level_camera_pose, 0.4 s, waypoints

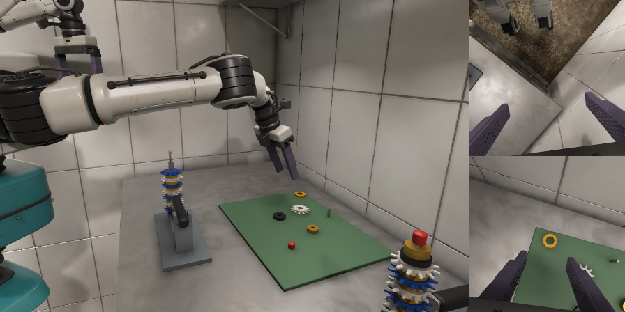R 163 317 881, 36 91 20, 48 0 -88, 67. L -473 72 937, 0 100 0, -92 0 39, 128. Base. Camera 1272, 0 29 96, 100 1 0
R541579470536591520548500412067 L382518484500600500408500539128 B500500500

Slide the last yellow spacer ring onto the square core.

R554591476536591522552500415067
